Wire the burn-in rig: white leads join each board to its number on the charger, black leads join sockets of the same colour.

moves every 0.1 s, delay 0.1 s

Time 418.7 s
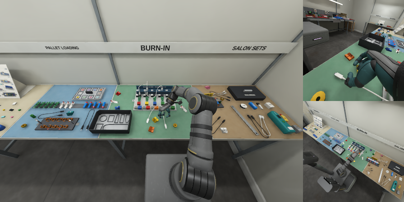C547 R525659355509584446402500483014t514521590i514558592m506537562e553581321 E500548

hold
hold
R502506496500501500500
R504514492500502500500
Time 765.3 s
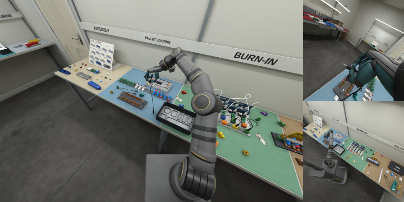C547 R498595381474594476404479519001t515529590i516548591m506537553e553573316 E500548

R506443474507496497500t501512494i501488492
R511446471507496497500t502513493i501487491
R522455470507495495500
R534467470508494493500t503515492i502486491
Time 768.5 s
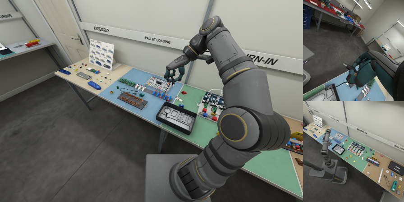C547 R524570347500600491400500500002t515528590i515547592m506538552e552549280 E500548

hold
hold
hold
hold
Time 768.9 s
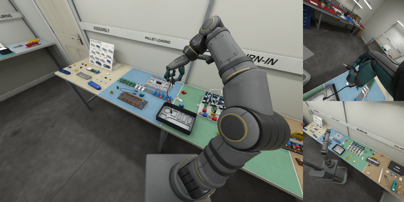C547 R524570347500600491400500500002t515528590i515547592m506538552e552549280 E500548

hold
hold
hold
hold
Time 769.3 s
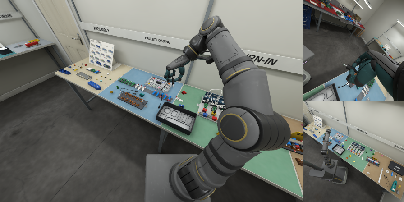C547 R524570347500600491400500500002t515528590i515547592m506538552e552549280 E500548

hold
hold
hold
hold
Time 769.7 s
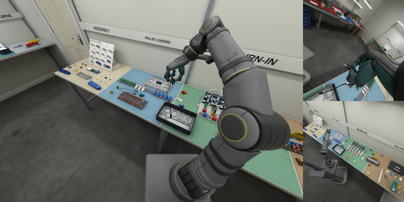C547 R524570347500600491400500500002t515528590i515547592m506538552e552549280 E500548

hold
hold
hold
hold
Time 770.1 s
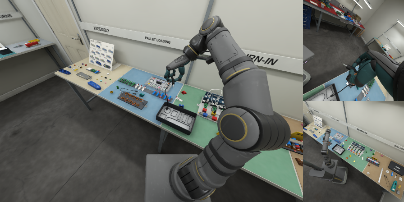C547 R524570347500600491400500500002t515528590i515547592m506538552e552549280 E500548

hold
hold
hold
hold
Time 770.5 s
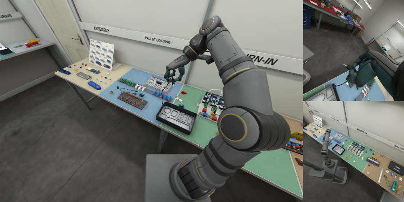C547 R524570347500600491400500500002t515528590i515547592m506538552e552549280 E500548

hold
hold
hold
hold
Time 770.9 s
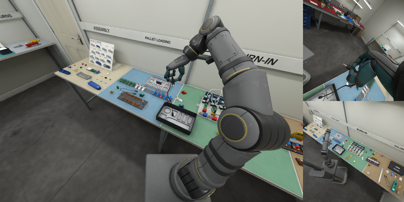C547 R524570347500600491400500500002t515528590i515547592m506538552e552549280 E500548

B499499497
B498497488
B495493474
B493489458
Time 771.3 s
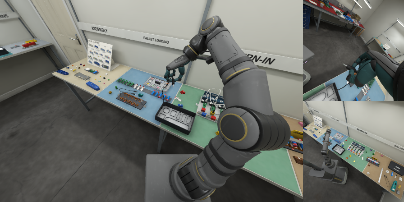C547 R524570347500600491400500500002t515528590i515547592m506538552e552549280 E500548

B490486445
B488483436
B487482429
B486481425
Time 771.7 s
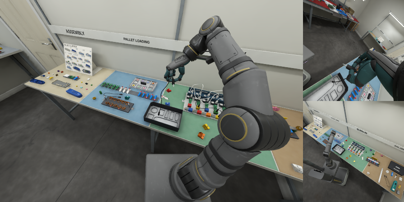C547 R524570347500600491400500500002t515528590i515547592m506538552e551549281 E500548

B486481424
B486481428
B488483434
B490486444
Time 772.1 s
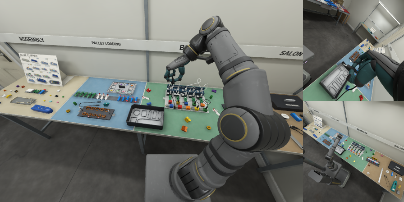C547 R524570347499600491400499500002t515528590i515547592m506538552e550549281 E500548

B492489456
B495492471
B497496486
hold
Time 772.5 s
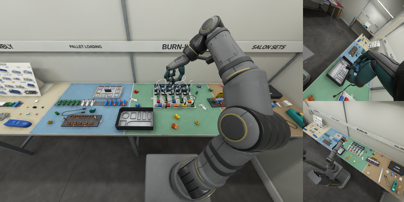C547 R524570347499600491400499500002t515528590i515547592m506538552e552549281 E500548

hold
hold
hold
hold
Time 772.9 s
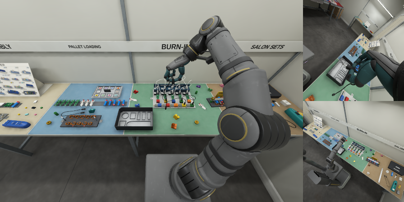C547 R524570347500600491400500500002t515528590i515547592m506538552e552549280 E500548

hold
hold
hold
hold
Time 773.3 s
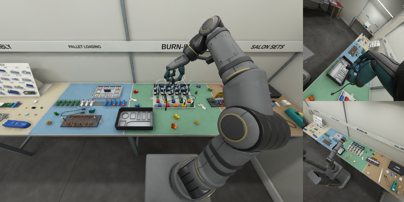C547 R524570347500600491400500500002t515528590i515547592m506538552e552549280 E500548

Rt502507498
R501501500
R501510500
R501522501
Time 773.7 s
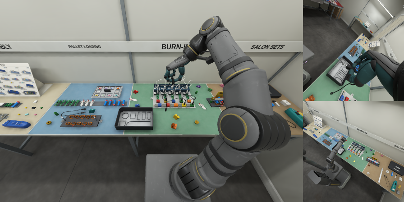C547 R524570347500600491400500500002t515528591i515547592m506538552e552549280 E500548

R501537505
R502548511
R501556516t501508496i501492495
R500560521t501509495i502491494
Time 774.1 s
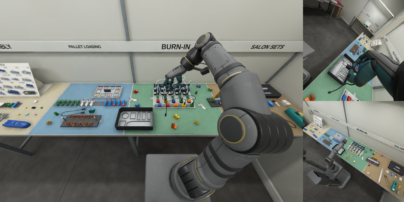C547 R525584349499600491400499500002t516529591i515547592m506538552e551548279 E500548

R498557528503498501500t501511494i502490493
R497552536507497501500t502512494i503488492
R496543545512494502500t502514493i502486491
R496537551516492502500t502515492i501485489
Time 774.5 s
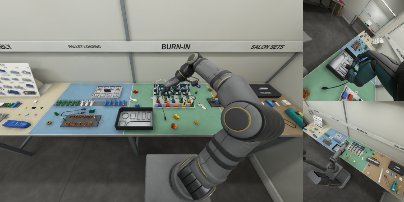C547 R524604359499600495400498497001t516529591i517547592m506538552e559552286 E500548

R495534555519491503500i503486490
R494535555519491503500
R491538553520491503500
R490541550519490503500
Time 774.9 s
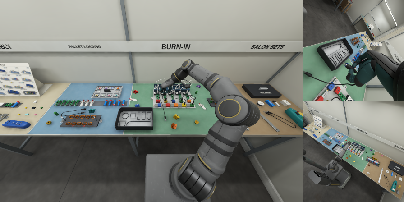C547 R522617378494599516401497486001t516529591i515547592m506538552e565562300 E500548

R488544547520490503500
R488546545519490503500
R487547544520491503500
R489548542518491503500
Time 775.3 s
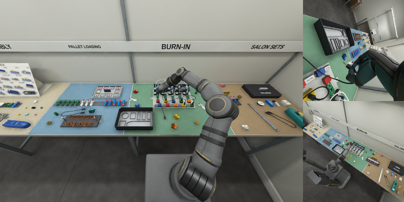C547 R517633396488592536404498472001t516529591i515547592m506538552e566575312 E500548

R491549538513494502500
R493547532
R496541523
R499533515
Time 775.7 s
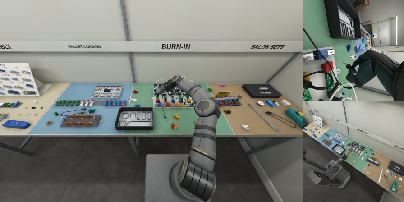C547 R513650409482586547406500465001t516529591i515547592m506538552e563590323 E500548

R501523508t500516491i503485491
R501515503t500512494i503489494
R500508501t499507496i501492496
R500503500
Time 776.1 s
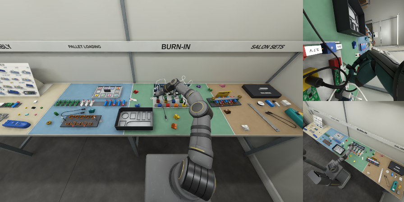C547 R513658411483586548406500466001t515529591i515547592m506538552e560599326 E500548

Rt500508496
R501500500
hold
hold
hold
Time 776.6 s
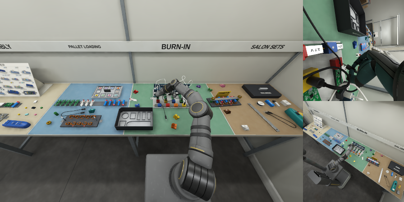C547 R513659412483586548406500466001t515529591i515547592m506538552e560599326 E500548

hold
R495499504
R491500509
R490505512
R493509511
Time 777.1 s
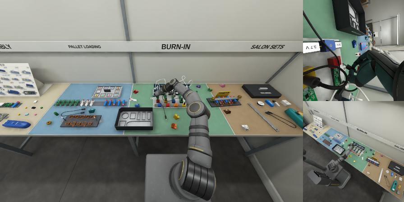C547 R511659414483586548406500466001t515529591i515547592m506538552e558600327 E500548

R497511508
R501509505501501500500
R509505503501507500500
R516502501500513500500
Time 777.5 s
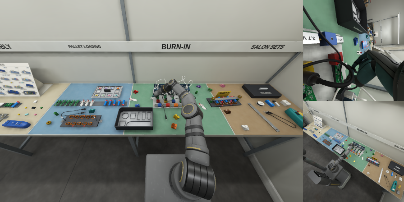C547 R510663416483586548406500466001t515529591i515547592m506538552e553606329 E500548

R523499500500518500500
R524499500500520500500
R522499500500519500500
R516498500500517500500
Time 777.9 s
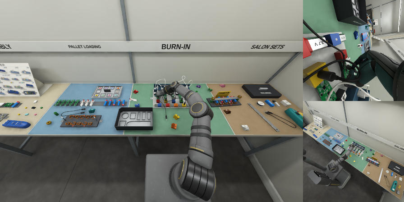C547 R518663417494586551401500487001t515529591i515547592m506538552e561600326 E500548

R507492498500511501500t501509496i502491495
R499486496t501508496i502492495
R490486491
R484490488500500500500
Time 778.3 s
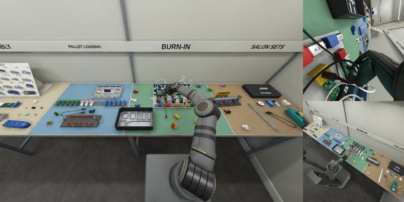C547 R520660416500586551400500500001t515529591i516547592m506538552e564593323 E500548

R485496488
R489499492
R495501496
R498500498
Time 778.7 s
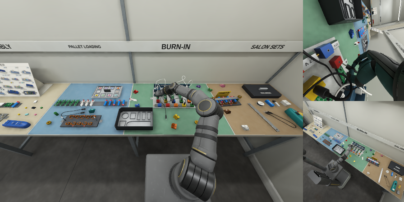C547 R515659412500586551400500500001t515529591i516547592m506538552e564589322 E500548

hold
hold
hold
hold
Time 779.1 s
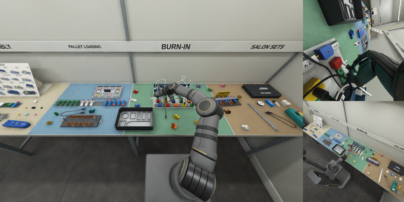C547 R515659412500586551400500500001t515529591i516547592m506538552e564589321 E500548

hold
R500500498506500500500
R501499497512500501500
R501498495517500502500
R501498495518500502500
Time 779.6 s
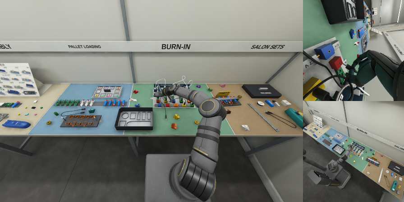C547 R515659412499581558400499500001t515529591i516547592m506538552e567588320 E500548

R501499495519500502500
R500499495518500502500
R501499495518500502500
R500499495518500502500
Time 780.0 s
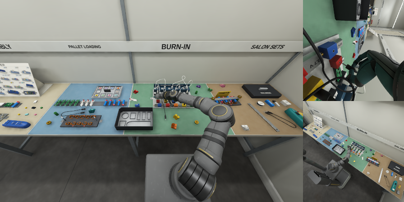C547 R515658410498566575400497500001t515529591i516547592m506538552e577593316 E500548

R501500495518500502500
R501500495517500502500
R501501496512500501500
R500502498
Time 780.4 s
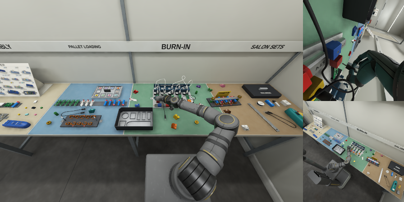C547 R515657409497548587400495499001t515529591i516547592m506538552e586604311 E500548

R500502500502500500500
hold
hold
hold
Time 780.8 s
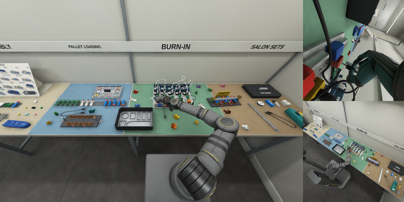C547 R515658409497545589400495499001t515529591i516547592m506538552e588609310 E500548

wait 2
R500500499500500499500
R499500499500500497500
R499502499
R499504499
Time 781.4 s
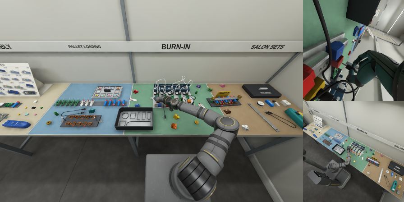C547 R515658409497545589400497499001t515529591i516547592m506538552e587608310 E500548

R500505499
R500504499
R500504498
R500504498
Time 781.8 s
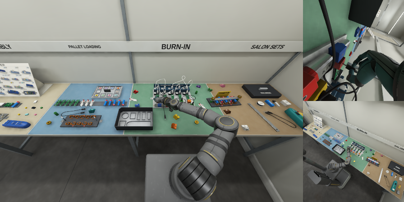C547 R515659408498545589400498499001t515529591i516547592m506538552e587608311 E500548

R500505498
R501506498t501510495i501490494
R501506499t502511494i501489493
R500506500499500500500t503513493i502487492
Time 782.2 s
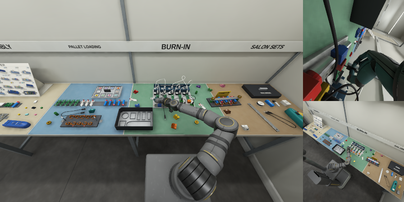C547 R515661408498545589400497499001t513529590i516548592m506538552e587609311 E500548

Rt504514493i502486491
Rt504515492i501484490
Rt504516491i503484489
R500501500
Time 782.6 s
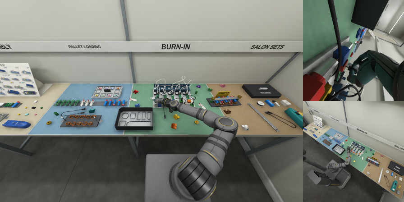C547 R515662408498546589400498499001t514529591i516548593m506538552e587609311 E500548

hold
hold
R500502500t504517490i504483488
R500504499
R500505499t504518490
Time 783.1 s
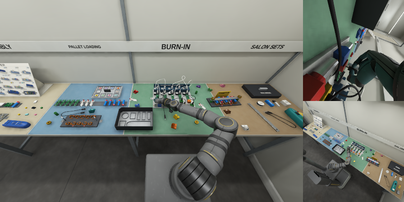C547 R515662408498546589400498499002t514529591i515548593m506538552e587609311 E500548

R500506498
R500505499
R500505498
R500505499
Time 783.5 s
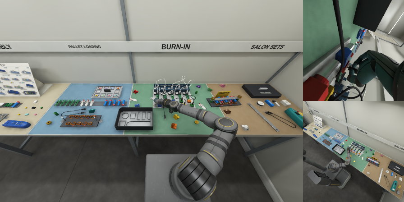C547 R515663407498546589400498499001t514529591i515548593m506538552e588611310 E500548

R500506499
hold
hold
hold
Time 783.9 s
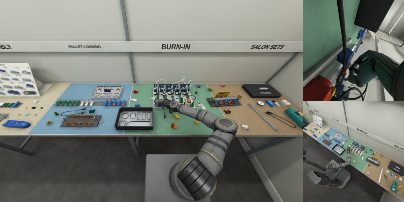C547 R515664407498546589400498499001t513529591i515548593m506538552e588611310 E500548

hold
hold
R500502500t504516491i503484489
R500501500t502507497i502492496
R500500500t500499500i499500500
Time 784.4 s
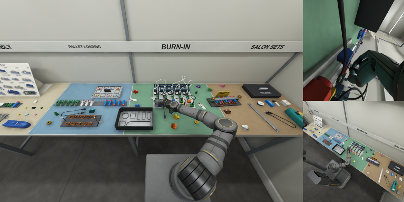C547 R515664407498546589400498499001t513529591i516548593m506538552e588611310 E500548

R500498500i500501500
R501495500t500498500i499502500
R501492501t500498500i500503500
R500488501t500496500i499504500
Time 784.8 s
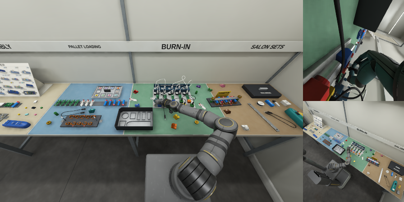C547 R515663407498546589400498499004t513527591i515549593m506538552e588611310 E500548

R500485501t500495500i499506499m500499504
R500486501t501498500i499504499m500499505
R500490501i500502499m500500505
R500494501m500500505
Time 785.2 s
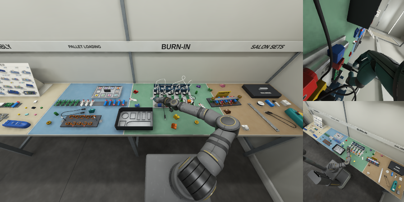C547 R515658407498546589400498499010t513524591i514555592m506537556e588607310 E500548

Rt501500500m500500504
Rm500499504
hold
hold
R501499501t500505500i500495500
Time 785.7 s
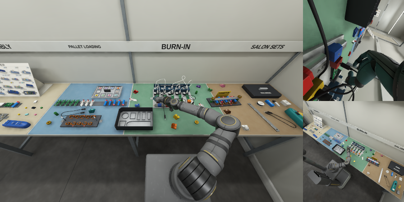C547 R515657407498546589400498499009t514524591i515555592m506537562e587605310 E500548

R501499502
Ri501495500
Ri501494500
Ri501495500
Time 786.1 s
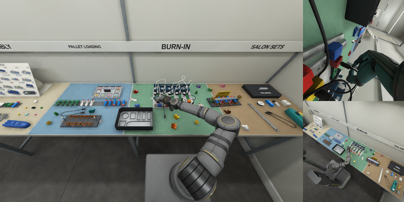C547 R515657408498546589400498499002t515528591i515550592m506536562e587605310 E500548

Rt500502500i500494500
Rt500503499i500495499
Rt500504499i500499499
Rt500502498i500497498
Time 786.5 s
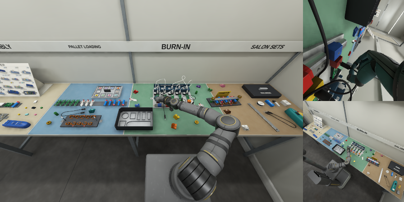C547 R515657408498546589400498499000t514530591i516545592m506536562e587605310 E500548

Rt501504498i501495497m500500498
Rm500500497
hold
Rm500500497
hold
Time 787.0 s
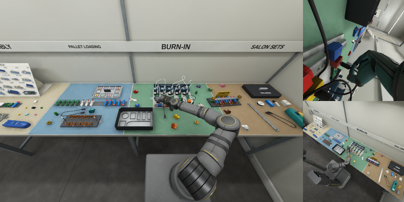C547 R515657408498546589400498499000t515530590i516544592m506537560e587605310 E500548

Rm500500497
R501501501
R500502501
R500503500m500500498
R500504500
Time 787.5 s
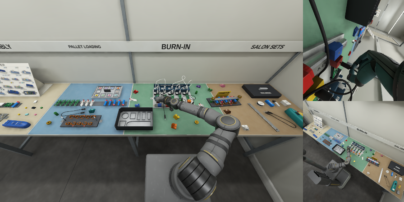C547 R515657408498546589400498499000t515530590i516544592m506537556e587606310 E500548

R500505500
R500505501
R500506501
R500507501
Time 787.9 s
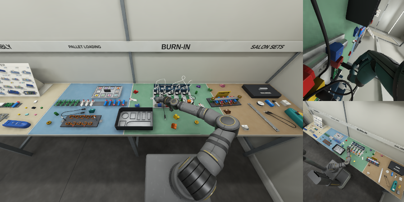C547 R515658408498546589400497499000t514530590i516544592m506537555e587606311 E500548

R500508500
R500509500
hold
hold
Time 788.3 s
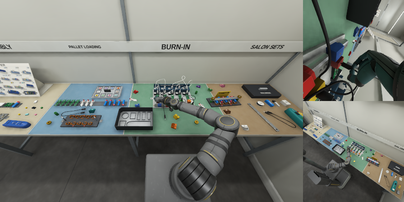C547 R515658409498546589400497499000t514531590i516544591m506537555e587607311 E500548

hold
R500509501t502507497i502492496m500501500
R500511501t503512493i503488492
R500511501t503514492i503486491m500501499
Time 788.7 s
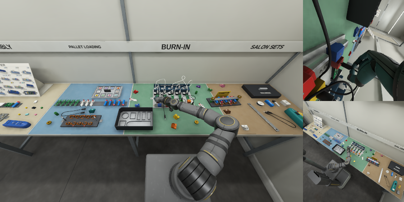C547 R515658408498546589400497499000t514531590i516544591m506537555e587607311 E500548

R500509500t503514492
R500511500
R500512500m500500499
hold
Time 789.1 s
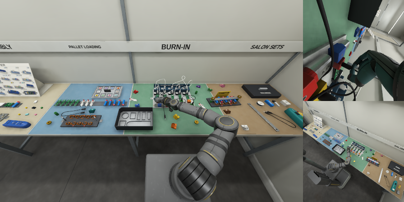C547 R515659409498546589400497499000t514531590i516544591m506538554e587608311 E500548

hold
R500508500
R500504500t502509495i502491494m500499502
R500500500t501500499i500502499m499500505
R501497500t501493501i499510500m499499508
